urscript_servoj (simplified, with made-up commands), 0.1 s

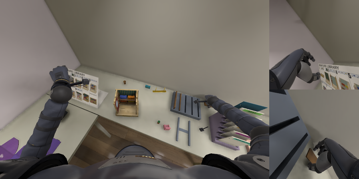R joints 31 56 -57 55 16 -35 45, 518 -653 15, -12 -48 -87, 96 -29 3, 30, tips 14 16 124, 15 77 125, 7 44 74, -10 40 66, -21 39 60. L joints 2 36 -1 132 -19 -70 49, 529 396 351, 61 35 -71, -61 -35 -71, 28, tips 14 -18 124, 15 -76 126, 6 -44 74, -10 -40 66, -21 -39 60. Torso joints 799. Base. Head 0 52. Camera 125 0 723, 62 0 -79, 0 -100 0
right: servoj([0.5463, 0.9854, -0.9990, 0.9567, 0.2730, -0.6103, 0.7824])
right: rq_move(175)
right: set_thumb([0.014, 0.016, 0.124])
right: set_index([0.015, 0.077, 0.125])
right: set_middle([0.007, 0.044, 0.074])
right: set_ring([-0.010, 0.040, 0.066])
right: set_little([-0.021, 0.039, 0.060])
left: servoj([0.0394, 0.6370, -0.0171, 2.3007, -0.3352, -1.2242, 0.8623])
left: rq_move(182)
left: set_thumb([0.014, -0.018, 0.124])
left: set_index([0.015, -0.076, 0.126])
left: set_middle([0.006, -0.044, 0.074])
left: set_ring([-0.010, -0.040, 0.066])
left: set_little([-0.021, -0.039, 0.060])
set_torso([0.799])
set_base([0.000, 0.000, 0.0000])
set_head([0.0014, 0.9080])

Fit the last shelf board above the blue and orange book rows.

right: servoj([0.5490, 0.9712, -0.9995, 0.9300, 0.2696, -0.5968, 0.7794])
right: rq_move(176)
right: set_thumb([0.015, 0.015, 0.124])
right: set_index([0.015, 0.078, 0.125])
left: servoj([0.0445, 0.6348, -0.0229, 2.3002, -0.3389, -1.2278, 0.8603])
left: set_middle([0.006, -0.044, 0.073])
set_base([0.000, 0.000, 0.0002])
